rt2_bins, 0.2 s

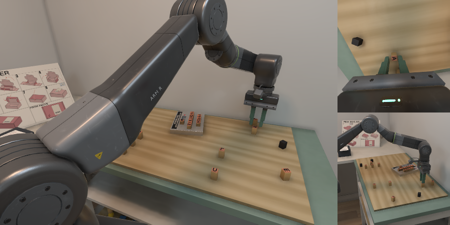R 643 -424 67, 1 4 -100, 32 95 4, 25. Camera -87 -232 423, 89 20 -41, 20 -98 -4

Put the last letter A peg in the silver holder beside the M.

0 128 129 124 128 128 128 198
